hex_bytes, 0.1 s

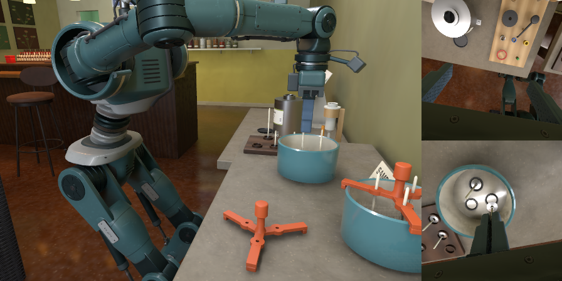R 207 168 617, 0 100 1, -26 1 -97, 3. L 261 -45 1180, 0 100 0, -26 0 -97, 110. Base. Camera 1148, 0 31 95, 100 1 0

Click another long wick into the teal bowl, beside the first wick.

7FB80188C800800800FF5800800800800800800000800800800
